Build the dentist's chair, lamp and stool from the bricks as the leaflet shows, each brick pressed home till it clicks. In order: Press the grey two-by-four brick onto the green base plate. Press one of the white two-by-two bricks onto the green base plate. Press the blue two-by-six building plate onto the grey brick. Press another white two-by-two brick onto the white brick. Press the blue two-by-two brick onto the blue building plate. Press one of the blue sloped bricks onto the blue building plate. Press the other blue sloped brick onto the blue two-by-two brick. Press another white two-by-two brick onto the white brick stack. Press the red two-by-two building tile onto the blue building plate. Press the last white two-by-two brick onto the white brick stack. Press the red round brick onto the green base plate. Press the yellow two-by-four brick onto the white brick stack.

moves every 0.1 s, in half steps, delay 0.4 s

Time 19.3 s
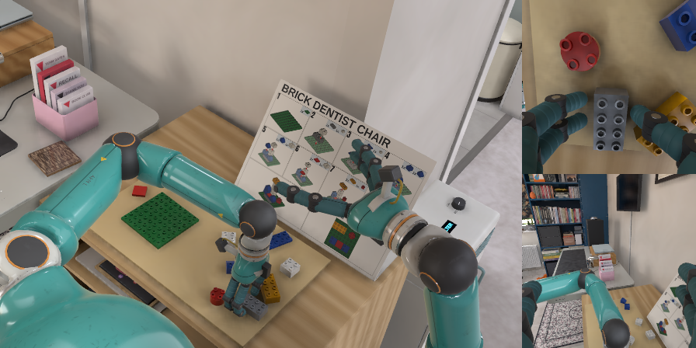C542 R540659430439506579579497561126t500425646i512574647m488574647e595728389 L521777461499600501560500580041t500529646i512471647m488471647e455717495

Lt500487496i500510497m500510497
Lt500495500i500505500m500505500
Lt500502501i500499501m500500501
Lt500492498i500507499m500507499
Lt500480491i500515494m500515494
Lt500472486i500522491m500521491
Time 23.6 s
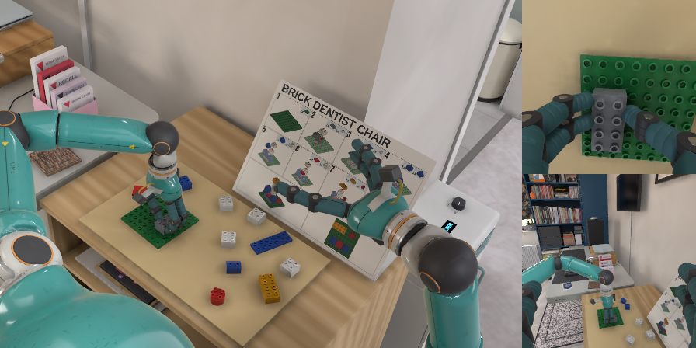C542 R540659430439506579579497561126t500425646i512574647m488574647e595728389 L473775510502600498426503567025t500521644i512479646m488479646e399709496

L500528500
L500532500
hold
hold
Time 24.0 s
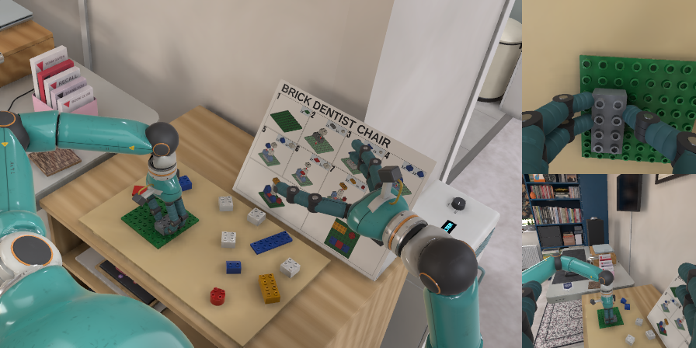C542 R540659429439506579579497561126t500425646i512574647m488574647e595728389 L473775510503600498426503567025t500521644i512479646m488479646e399709496

hold
L500530500
L500532500
hold
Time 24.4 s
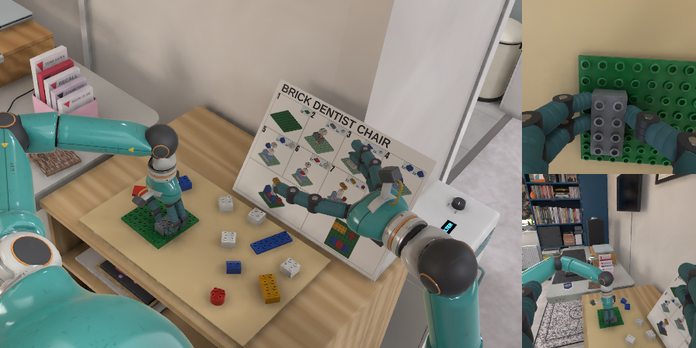C542 R540659429439506579579497561126t500425646i512574647m488574647e595728389 L473776510503600499426503567025t500521644i512479646m488479646e399709496

hold
L499536498
L499538498
L502502504500500500500
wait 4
Lt500477490i500519493m500519493
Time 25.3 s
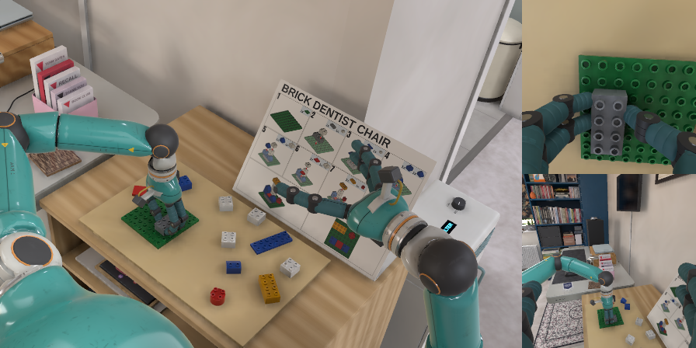C542 R540660430439506579579497561126t500425646i512574647m488574647e595728389 L474776511503600499426503567025t500521644i512479646m488479646e399709496

Lt500490497i500508498m500508498
Lt500501500i500499500m500499500
Lt500502500i500498500m500498500
Lt500503500i500497500m500497500
Lt500503500i500497500m500497500
Lt500504500i500497500m500497500
hold
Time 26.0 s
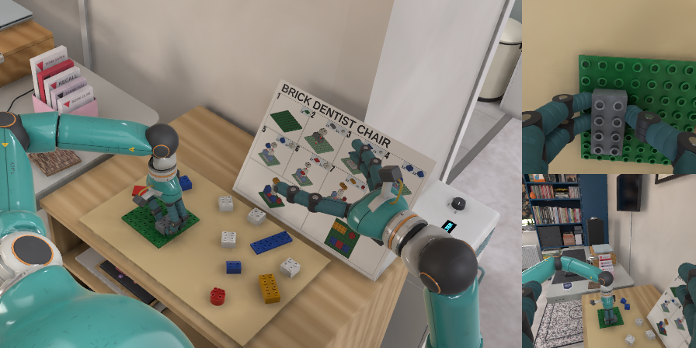C542 R540659430439506579579497561126t500425646i512574647m488574647e595728389 L474776511503600499426503567027t500522644i512478646m488478646e399709496

Lt500504501
hold
hold
L502498504
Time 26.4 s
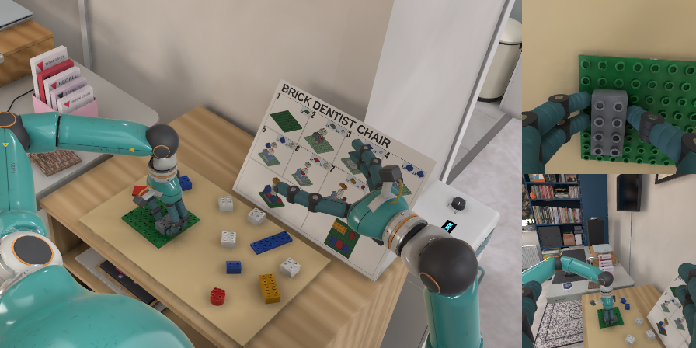C542 R540659430439506579579497561126t500425646i512574647m488574647e595728389 L474776510503600499426503567034t500525643i512474646m488473646e399709496

L506494508499500503500t500503501
L513494514500500504500t500502501i500499500m500499500
L518496516502500506500
L512500512i500498500
Lm500499500
L500500500t500501500
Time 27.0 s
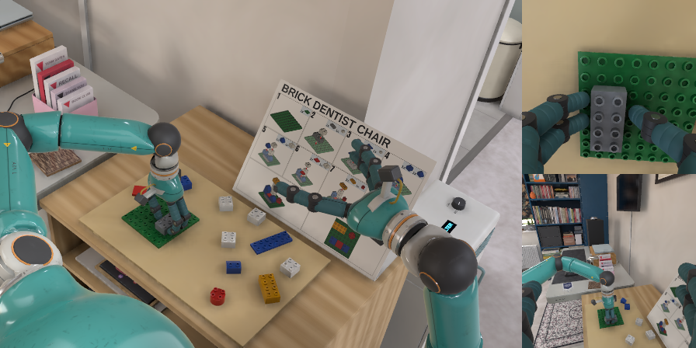C542 R540659430439506579579497561126t500425646i512574647m488574647e595728389 L475775512501600499426502567037t500528644i512473646m488473646e401710497

hold
Lt500499500i500502500m500502500
L500498500t500490500i500510500m500510500
L500496500t500496500i500503500m500503500
L500496500t500500501
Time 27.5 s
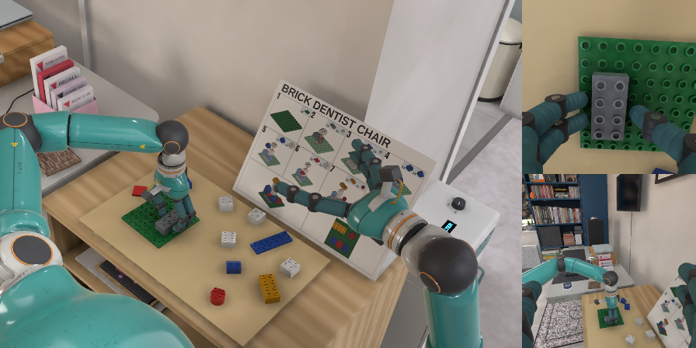C542 R540659430439506579579497561126t500425646i512574647m488574647e595728389 L476775514500600500426500567040t500529645i512472646m488472646e404710497

Lt500499500i500501500m500502500
Lt500486496i500511497m500511497
L500504500t500475490i500519494m500519494
L500510500t500472487i500522492m500523491
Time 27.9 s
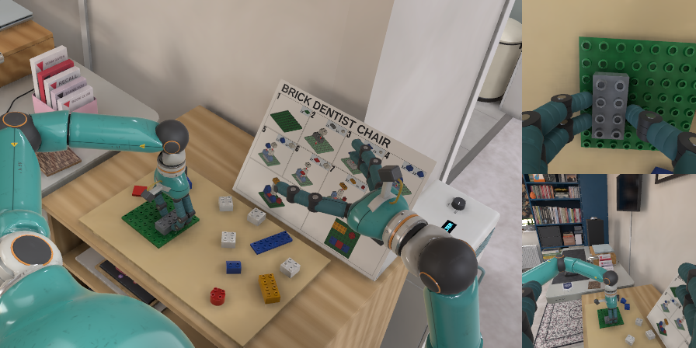C542 R540659430439506579579497561126t500425646i512574647m488574647e595728389 L476775514500600500426500567031t500525645i512476646m488476646e404710497

L500516500
L500520500t500473487i500522492
L500526500
L500526500
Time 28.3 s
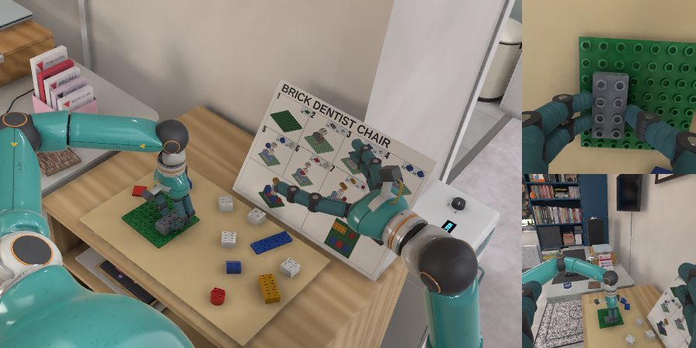C542 R540659430439506579579497561126t500425646i512574647m488574647e595728389 L476775514500600500426500567026t500522645i512479646m488479646e404710497

hold
hold
L497512499t500483494i500513496m500514496
L497502499t500497500i500502500m500503500
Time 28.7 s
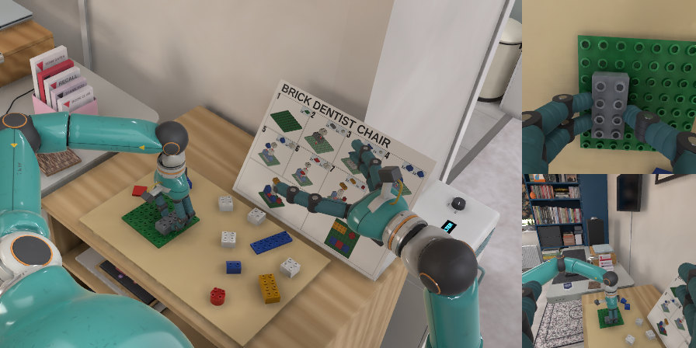C542 R540659429439506579579497561126t500425646i512574647m488574647e595728389 L477776514500600501426500567025t500521644i512479645m488479646e404711497

L500500500t500501500i500499500m500499500
Lt500502500i500498500m500498500
Lt500503499i500497499m500497499
Li500497500
Lt500502500m500498500
Lt500502501i500498501m500497501
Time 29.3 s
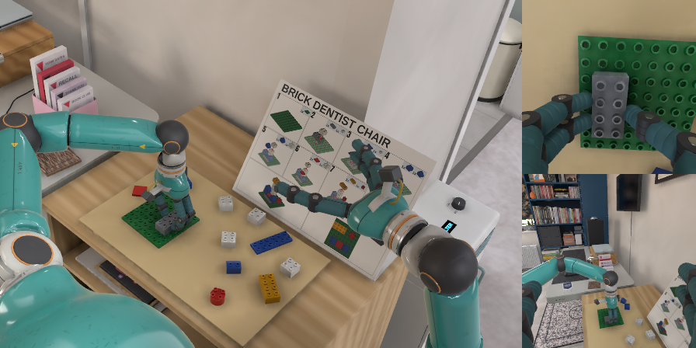C542 R540659430439506579579497561126t500425646i512574647m488574647e595728389 L477775514500600500426500567028t500523645i512477646m488478646e404711497

L500496500t500505501i500496501m500495501
L504474498t500505501i500496501
L513452495
L543456484i500498500
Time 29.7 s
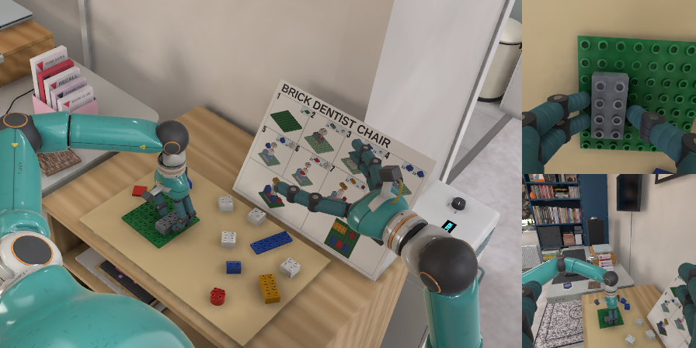C542 R540659430439506579579497561126t500425646i512574647m488574647e595728389 L477776514500600500426500567035t500526644i512474646m488474646e404711497

L576472470t500501500m500499500
L595484462e591500516
L600492460500502500500
L600498460
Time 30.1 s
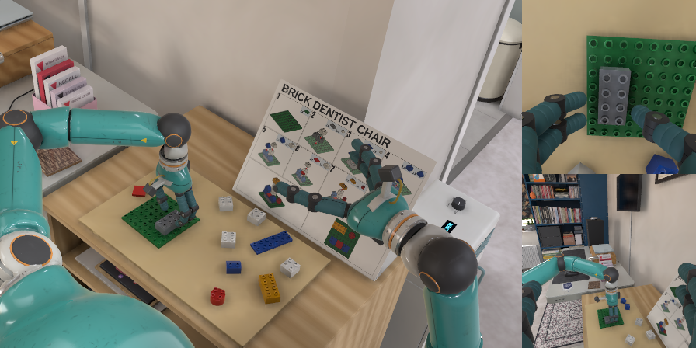C542 R540659430439506579579497561126t500425646i512574647m488574647e595728389 L479769513500600500426500567043t500530645i512471647m488471647e404709498

L600500460
L601496462500500500500
L600496460
L600498460
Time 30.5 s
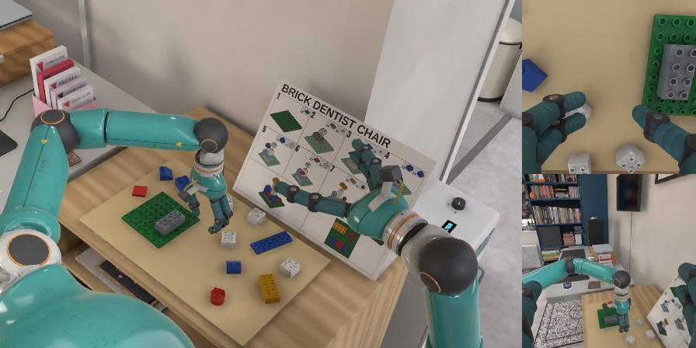C542 R540659430439506579579497561126t500425646i512574647m488574647e595728388 L499766505500600500426500568044t500531645i512470647m488470647e422709500

L600496460499502498500
L600496460
L595500462
L569516473
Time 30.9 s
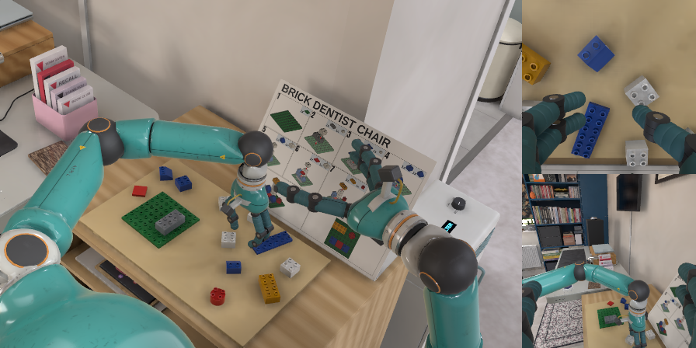C542 R540659430439506579579497561126t500425646i512574647m488574647e595728388 L521765496499600500426499568044t500531645i512470647m488470647e444711499

L541530485
L517524495
L504510498
hold
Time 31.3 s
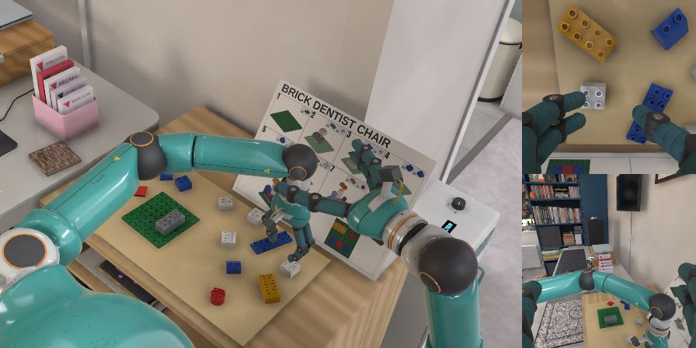C542 R540659430439506579579497561126t500425646i512574647m488574647e595728388 L542765487499600499427500568044t500531645i512470647m488470647e465711491

hold
L494514496
L492528492502500499500
L493536494
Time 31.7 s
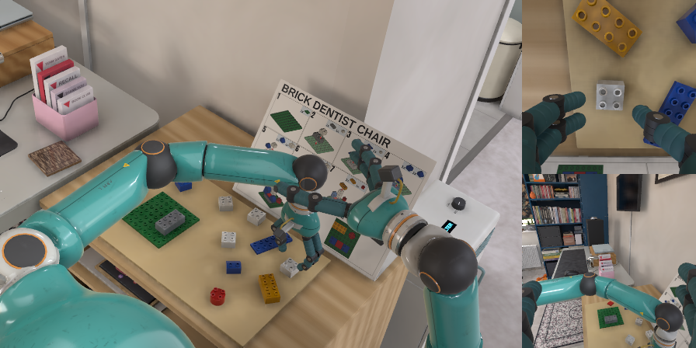C542 R540659430439506579579497561126t500425646i512574647m488574647e595728388 L545769486500600500427500568044t500531645i512470647m488470647e470714487

L499532498
L500520500
hold
hold
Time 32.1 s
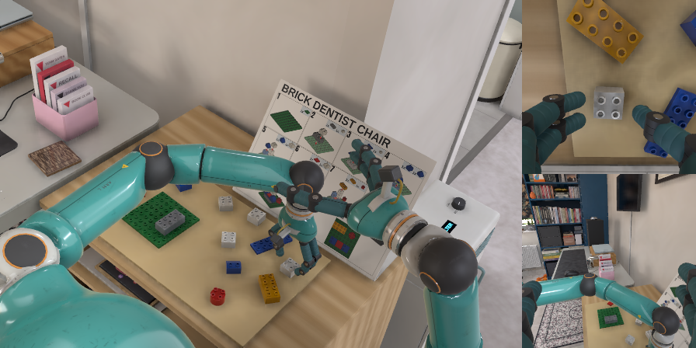C542 R540659430439506579579497561126t500425646i512574647m488574647e595728388 L544773485500600501427500568044t500531645i512470647m488470647e469715488

hold
Lt500492500i500508500m500508500
Lt500489500i500512500m500512500
Lt500492500i500508500m500508500
Lt500493498i500506498m500506498
Lt500483493i500512495m500512495
